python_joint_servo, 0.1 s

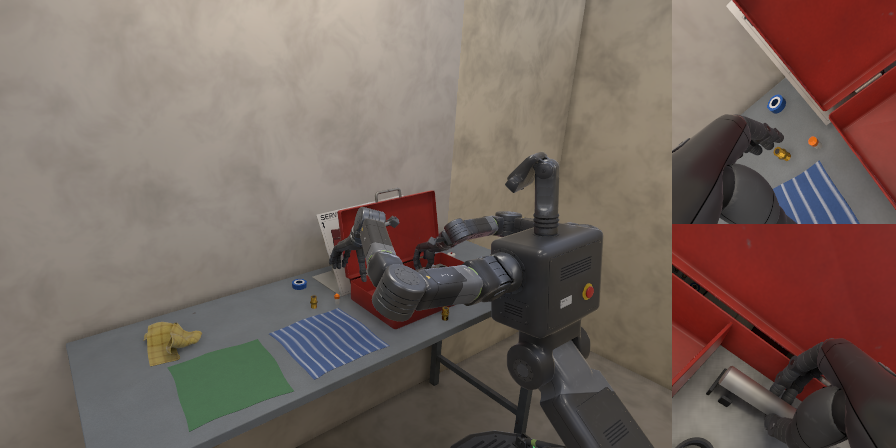R joints 89 14 -82 114 40 -98 89, 469 48 55, 12 4 -99, 99 6 12, 15, tips 16 31 125, 24 61 126, 7 61 125, -10 43 56, -22 42 51. L joints 43 103 -17 122 92 -68 30, 398 408 171, 0 0 -100, -100 0 0, 96, tips 15 12 123, 21 -106 124, 4 -106 125, -13 -107 122, -28 -104 102. Torso joints 206. Base. Camera -646 1130 782, 79 -50 -34, -54 -84 -1
right.servo_j([1.547, 0.244, -1.434, 1.981, 0.695, -1.709, 1.553])
right.gripper.move(0.015)
right.move_thumb(0.016, 0.031, 0.125)
right.move_index(0.024, 0.061, 0.126)
right.move_middle(0.007, 0.061, 0.125)
right.move_ring(-0.010, 0.043, 0.056)
right.move_little(-0.022, 0.042, 0.051)
left.servo_j([0.746, 1.804, -0.289, 2.130, 1.606, -1.181, 0.520])
left.gripper.move(0.096)
left.move_thumb(0.015, 0.012, 0.123)
left.move_index(0.021, -0.106, 0.124)
left.move_middle(0.004, -0.106, 0.125)
left.move_ring(-0.013, -0.107, 0.122)
left.move_little(-0.028, -0.104, 0.102)
torso.move(0.206)
base.move(0.000, 0.000, 0.000)

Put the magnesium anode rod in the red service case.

right.servo_j([1.535, 0.251, -1.439, 1.987, 0.683, -1.698, 1.555])
right.gripper.move(0.000)
right.move_thumb(0.018, 0.054, 0.116)
right.move_index(0.022, 0.050, 0.122)
right.move_middle(0.005, 0.051, 0.121)
right.move_little(-0.021, 0.041, 0.051)
left.servo_j([0.746, 1.805, -0.290, 2.130, 1.607, -1.180, 0.519])
